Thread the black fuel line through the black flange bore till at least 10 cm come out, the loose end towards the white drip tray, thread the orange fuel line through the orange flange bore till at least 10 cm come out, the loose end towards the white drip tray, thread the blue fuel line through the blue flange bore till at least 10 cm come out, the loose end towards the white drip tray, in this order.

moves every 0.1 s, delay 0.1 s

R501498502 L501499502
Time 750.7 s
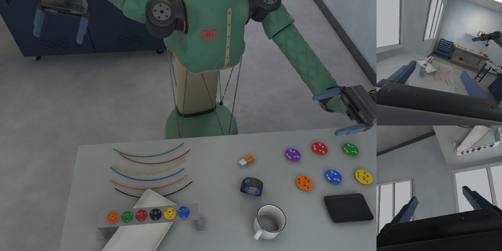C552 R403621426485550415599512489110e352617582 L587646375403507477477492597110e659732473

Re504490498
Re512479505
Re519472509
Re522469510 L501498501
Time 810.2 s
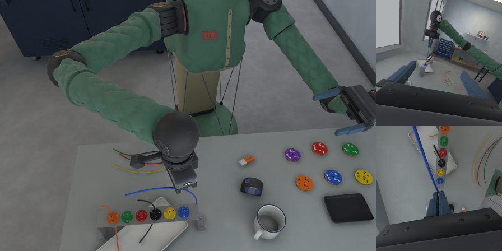C552 R488664332498600499462500592003e404641422 L587646375403507477477492597110e660732473

hold
hold
hold
hold
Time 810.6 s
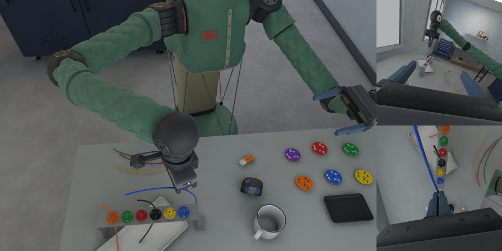C552 R488664332498600499462500592003e404641422 L587646375403507477477492597110e660732473

hold
hold
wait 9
R499498501
R497499500
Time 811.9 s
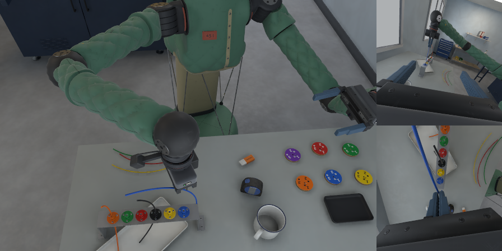C552 R488664332498600499462500592003e404641422 L587646375403507477477492597110e660732473

R494500499
R491500498
R489501497
R488501496
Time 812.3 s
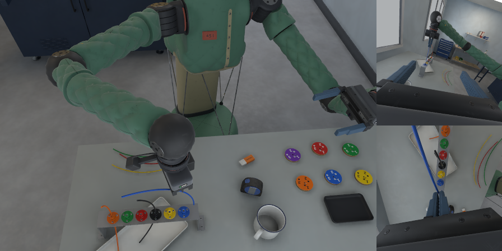C552 R485664331498600499462500592003e403641422 L587646375403507477477492597110e660732473

R488501496
R490501497
R493500498
R496499499
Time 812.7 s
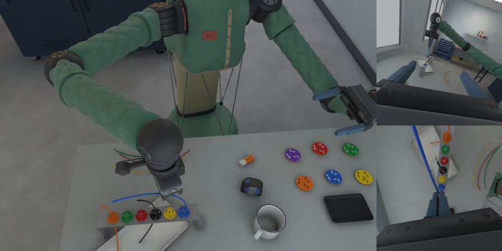C552 R480666329498600499462500592003e401642423 L587646375403507477477492597110e660732473

hold
R500498502
hold
hold
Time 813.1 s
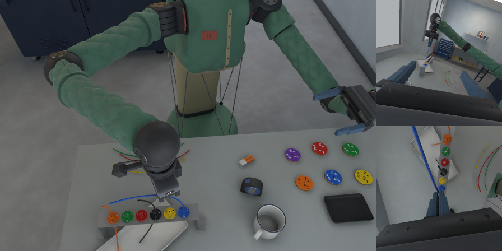C552 R479666328498600499462500592003e401643423 L587646375403507477477492597110e660732473

hold
hold
hold
R502498501
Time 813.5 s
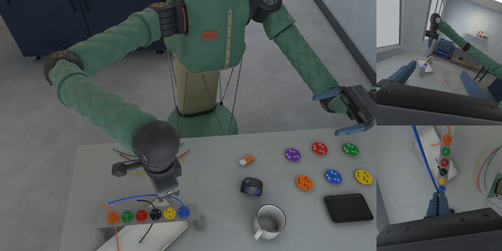C552 R479666328498600499462500592003e401643423 L587646375403507477477492597110e660732473

hold
hold
hold
hold
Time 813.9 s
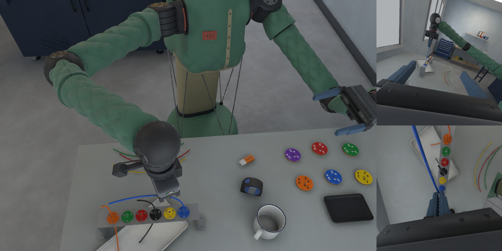C552 R479666328498600499462500592003e401643423 L587646375403507477477492597110e660732473

hold
hold
hold
hold
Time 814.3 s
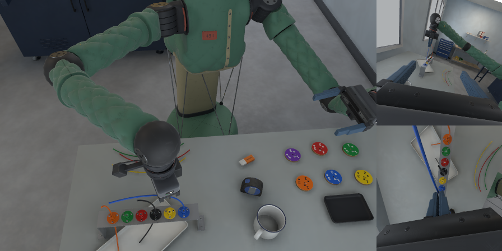C552 R479666328498600499462500592003e401643423 L587646375403507477477492597110e660732473

hold
hold
hold
hold
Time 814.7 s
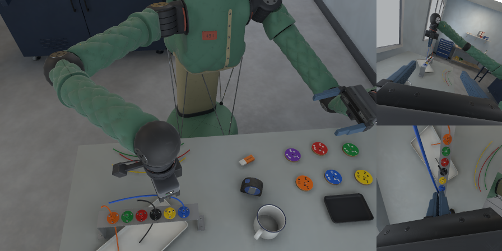C552 R479666328498600499462500592003e401643423 L587646375403507477477492597110e660732473

hold
hold
hold
hold
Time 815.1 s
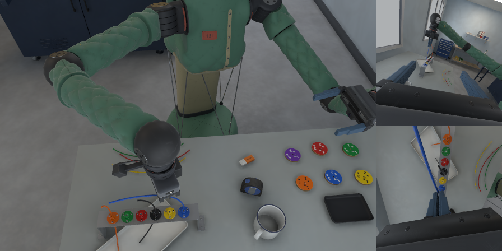C552 R479666328498600499462500592003e401643423 L587646375403507477477492597110e660732473

hold
hold
hold
hold
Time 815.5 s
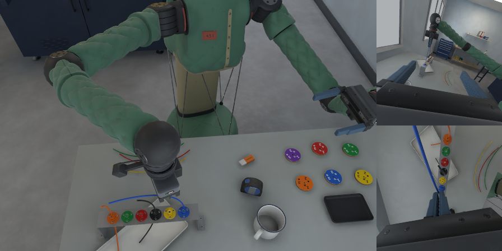C552 R479666328498600499462500592003e401643423 L587646375403507477477492597110e660732473

hold
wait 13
R500500502e508498496
R500502502e507500496
R500502502
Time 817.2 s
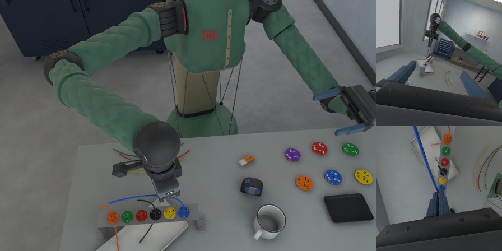C552 R479666328498600499462500592003e401642424 L587646375403507477477492597110e660732473

R500503502
R500503502
R500502502
R501502502
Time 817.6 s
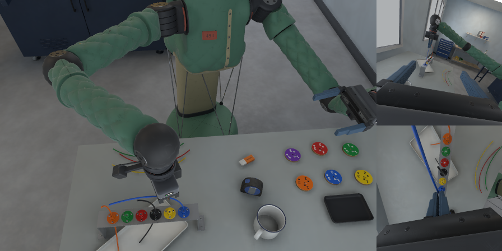C552 R479668328498600499462500592003e400643424 L587646375403507477477492597110e660732473

R501501502
R501500502
hold
hold
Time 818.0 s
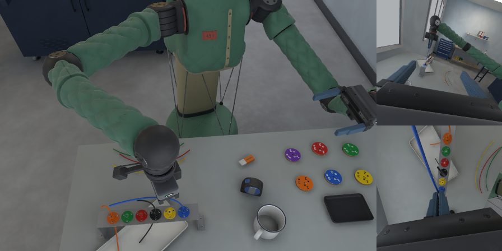C552 R479669328498600499462500592003e400643424 L587646375403507477477492597110e660732473

hold
R505501504499500503500
R509505506497500507500
R513512507495500510500
R514519508494501512500
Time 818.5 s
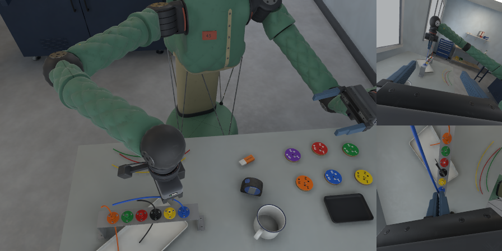C552 R480671329493600498462500592003e401643423 L587646375403507477477492597110e660732473

R517526508494501515500
R518527508493501517500
R519529508493501518500e529490489
R517529509493501517500e531487489
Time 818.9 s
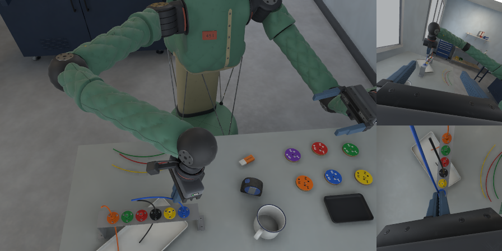C552 R487682332473596489463500593003e406643420 L587646375403507477477492597110e660732473

R513524507493501515500e529493489
R508521505495500512500e525495491
R505518503496500510500e526491492
R504515503496500508500e523493493
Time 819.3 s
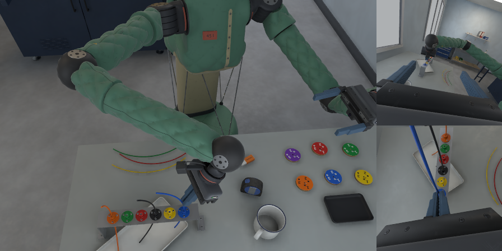C552 R492693334452586482464500593003e415637418 L587646375403507477477492597110e660732473

R502514502497500507500
R501513502498500506500
R501509502499500504500
hold
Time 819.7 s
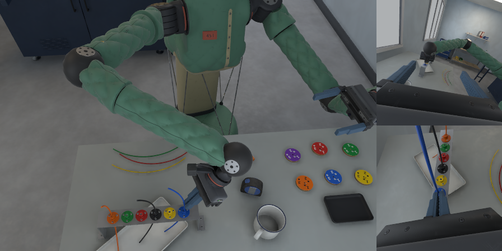C552 R493699334442579478464500593003e420634416 L587646376403507477477492597110e660732473

R501502501500500500500
R500501502
hold
hold
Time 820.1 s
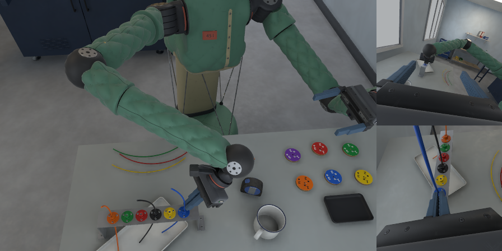C552 R493700334441577477464500593003e421635416 L587646375403507477477492597110e660732473

R501500501501500499519
hold
hold
hold
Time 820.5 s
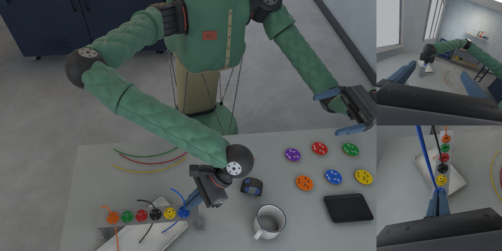C552 R493700334441577477464500593003e421635416 L587646375403507477477492597110e660732473

hold
hold
hold
hold
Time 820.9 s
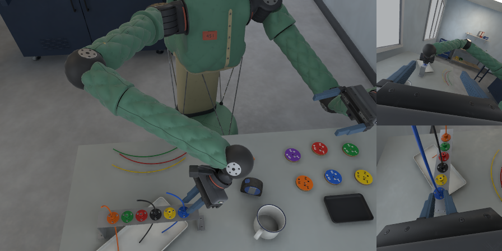C552 R494701334441578478464500593022e421635416 L587646375403507477477492597110e660732473

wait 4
R500499501
hold
hold
R500498502
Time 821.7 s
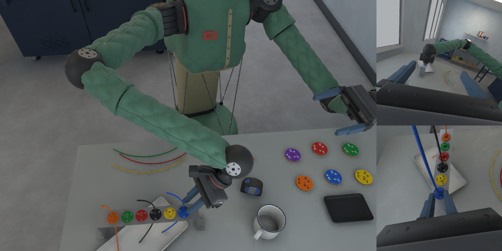C552 R493701334441578478464500593022e421635416 L587646375403507477477492597110e660732473

hold
R508495506
R522491515e523489496
R524486527e522480499
R514482538e506482504
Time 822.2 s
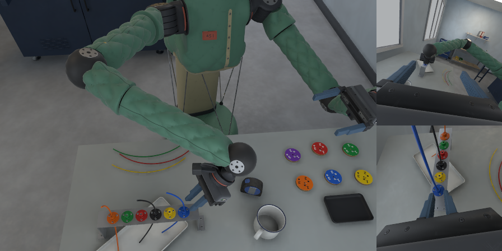C552 R497700337441578478464500593022e423633416 L587646375403507477477492597110e660732473

R501481543500500500505e496479509
R495482544e496476511
R495483541500501500512e494482510
R496485537e493492506
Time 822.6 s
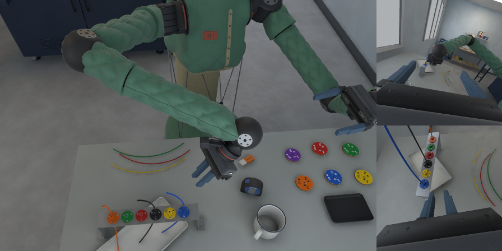C552 R501693354441578477464500593022e421621421 L587646376403507477477492597110e660732473

R497487531500500500516e494496504
R498490525e499493504
R498492518e503490504
R499494513501501500500
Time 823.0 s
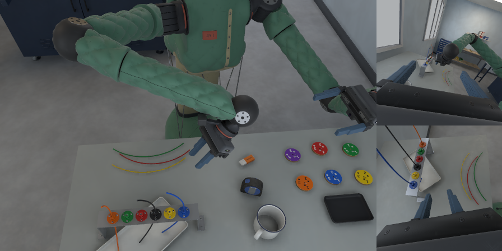C552 R500688367441577476463501593038e417616425 L587646375403507477477492597110e660732473

R499496508
hold
hold
R500498501
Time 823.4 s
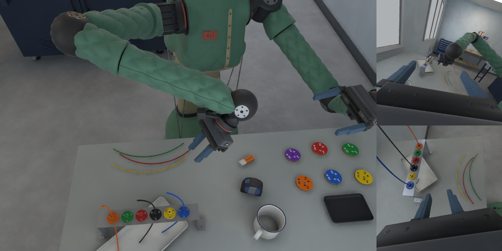C552 R499686370441578477464500593038e416613427 L587646375403507477477492597110e660732473

hold
hold
hold
hold
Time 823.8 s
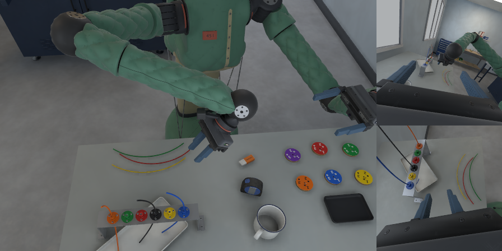C552 R499686370441578478464500593038e416613427 L587646375403507477477492597110e660732473

hold
hold
hold
hold
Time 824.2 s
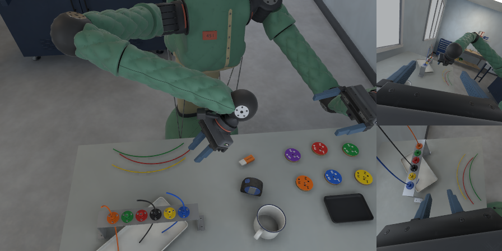C552 R499686370441578478464500593038e416613427 L587646375403507477477492597110e660732473

hold
hold
hold
hold
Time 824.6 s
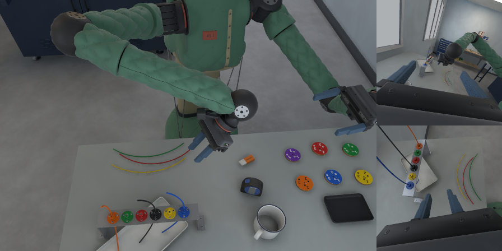C552 R499686370441578478464500593038e416613427 L587646375403507477477492597110e660732473

done
